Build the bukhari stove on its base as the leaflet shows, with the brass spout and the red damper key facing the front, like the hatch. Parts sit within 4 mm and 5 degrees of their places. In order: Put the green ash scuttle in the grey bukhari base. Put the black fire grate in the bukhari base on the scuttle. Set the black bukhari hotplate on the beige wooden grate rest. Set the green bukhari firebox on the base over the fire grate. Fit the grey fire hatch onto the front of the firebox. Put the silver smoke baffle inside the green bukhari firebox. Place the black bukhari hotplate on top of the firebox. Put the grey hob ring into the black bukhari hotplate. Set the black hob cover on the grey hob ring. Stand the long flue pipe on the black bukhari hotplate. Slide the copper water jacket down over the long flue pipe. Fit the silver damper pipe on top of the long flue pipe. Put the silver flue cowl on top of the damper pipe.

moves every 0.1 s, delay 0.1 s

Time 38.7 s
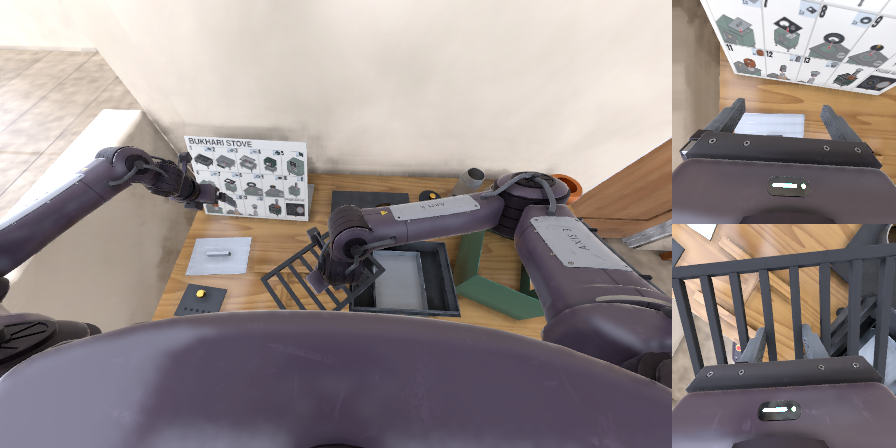C559 R495648297479595523580503560050e580571299 L403648357502594535600500497110e377566263

R551496503500517499500e540493484
R551497502500518499500e539491481
R551497502499518499500e539490477
R550497502499517499500e538489474
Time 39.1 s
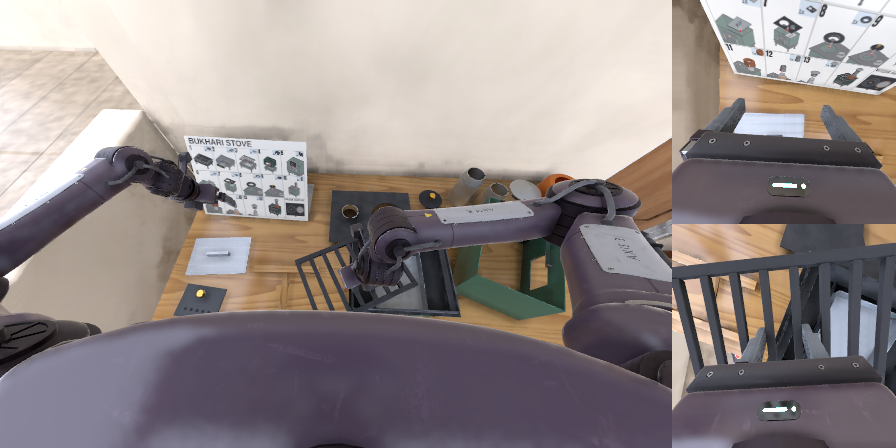C559 R516648298487595527593502536050e597568291 L403647357501594535600500497110e377566263

R549497502500517499500e536488472
R549497502500517499500e534486470
R548497501500517499500e531487468
R543498501500515499500e526490468
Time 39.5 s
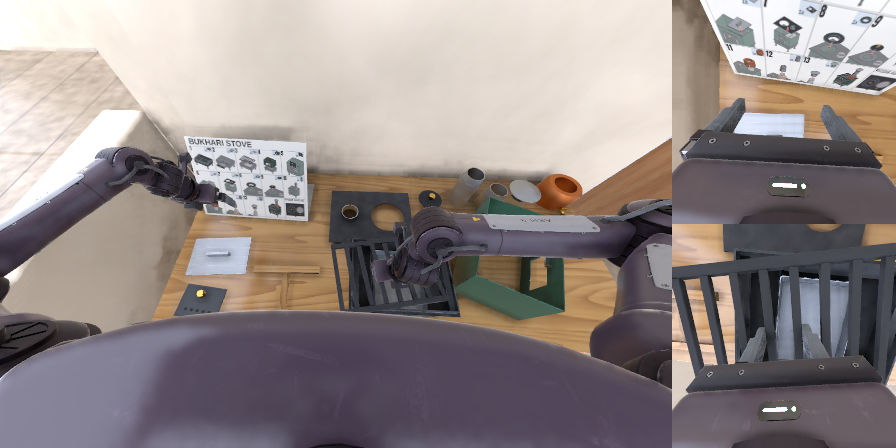C559 R538649299496596528600502509050e613564278 L403648357502594535600500497110e377566263

R527506500500509499500e514499478
R509512499e503506491
R500508498e499505499
Re499500501
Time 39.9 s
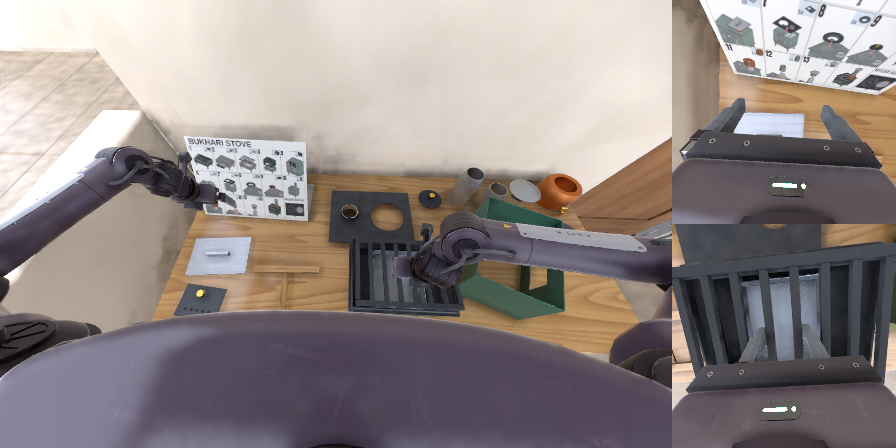C559 R550653300501596528600501494050e620563268 L402647357501594535600500497110e376566264

hold
hold
hold
R501496499
